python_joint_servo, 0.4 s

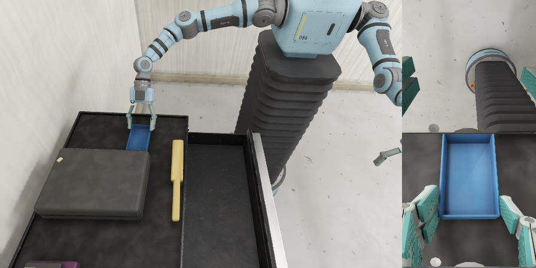R joints -19 78 53 133 -39 -63, 353 -664 997, 67 -2 -74, -3 -100 0, 74. L joints 67 0 46 0 -113 0, 552 212 1075, 0 0 -100, 0 -100 0, 120. Torso joints 459. Camera 986 -474 1714, -64 5 -76, 0 100 6
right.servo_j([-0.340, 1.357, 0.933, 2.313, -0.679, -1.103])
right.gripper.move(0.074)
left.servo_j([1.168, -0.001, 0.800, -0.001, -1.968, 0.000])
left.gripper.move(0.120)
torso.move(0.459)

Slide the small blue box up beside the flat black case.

right.servo_j([-0.094, 1.246, 0.885, 1.999, -0.776, -1.001])
right.gripper.move(0.071)
left.servo_j([1.167, -0.001, 0.802, -0.001, -1.969, 0.000])
